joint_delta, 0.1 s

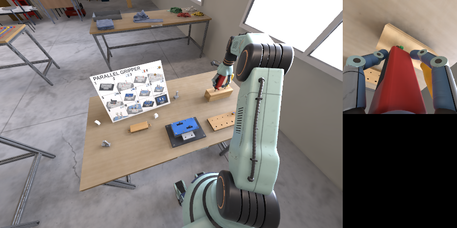R joints 32 43 62 5 68 57, 533 -329 138, 1 0 -100, -1 -100 0, 47, tips 0 -34 147, 27 15 148, -25 14 147. Torso joints 278. Base. Camera 41 187 658, 55 -19 -81, -32 -95 0

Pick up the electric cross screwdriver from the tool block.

R500501500499500501482t500528489i473484483m526486484 B500500500
